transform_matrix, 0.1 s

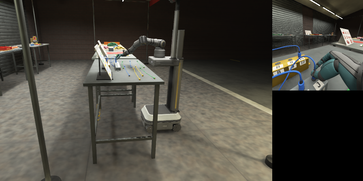R 579 -187 892, 67 23 -70, 47 -87 16, 1, tips 13 29 104, 13 48 105, 5 37 62. Base. Camera 682 2098 1203, -15 -94 -31, -99 16 2
matrix: 0.575 0.465 0.673 0.579 0.432 -0.871 0.233 -0.187 0.695 0.157 -0.702 0.892; gripper: 0.001; thumb: 0.013 0.029 0.104; index: 0.013 0.048 0.105; middle: 0.005 0.037 0.062
base: 0.000 0.000 0.000

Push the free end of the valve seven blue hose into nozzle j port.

matrix: 0.574 0.466 0.673 0.579 0.433 -0.871 0.233 -0.186 0.695 0.157 -0.702 0.889; gripper: 0.000; thumb: 0.013 0.032 0.103; index: 0.013 0.047 0.104; middle: 0.005 0.037 0.059
